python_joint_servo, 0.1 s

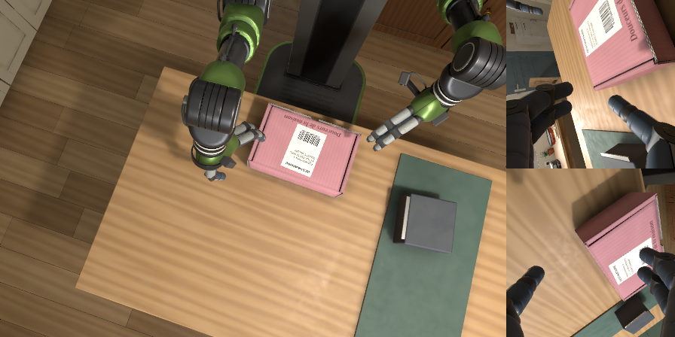R joints -9 15 108 -6 -101 -143, 533 -119 165, -21 28 -93, -86 41 32, 105, tips 0 -62 146, 12 61 147, -12 61 147. L joints 7 -22 140 10 -106 -42, 407 161 173, 65 -50 -57, -43 38 -82, 39, tips 0 29 146, 12 -28 147, -12 -28 147. Torso joints 731. Base. Camera 693 -31 933, -18 -6 -98, -31 95 0
right.servo_j([-0.153, 0.270, 1.879, -0.105, -1.758, -2.501])
right.gripper.move(0.105)
right.move_thumb(0.000, -0.062, 0.146)
right.move_index(0.012, 0.061, 0.147)
right.move_middle(-0.012, 0.061, 0.147)
left.servo_j([0.121, -0.385, 2.447, 0.176, -1.854, -0.738])
left.gripper.move(0.039)
left.move_thumb(0.000, 0.029, 0.146)
left.move_index(0.012, -0.028, 0.147)
left.move_middle(-0.012, -0.028, 0.147)
torso.move(0.731)
base.move(0.000, 0.000, 0.000)

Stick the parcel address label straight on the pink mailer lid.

right.servo_j([-0.021, 0.204, 2.038, -0.082, -1.788, -2.491])
right.move_thumb(0.000, -0.061, 0.146)
right.move_middle(-0.012, 0.060, 0.147)
left.servo_j([0.358, -0.299, 2.438, 0.152, -1.880, -1.191])
left.gripper.move(0.040)
